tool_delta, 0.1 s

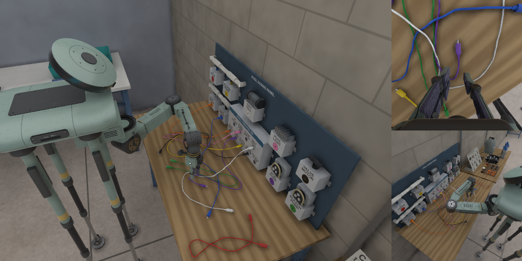R -11 999 866, 1 100 0, -41 0 -91, 30. Base. Camera 1072, 0 63 77, 100 0 0

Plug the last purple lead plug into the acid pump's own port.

R500500495500500500500 B500500500
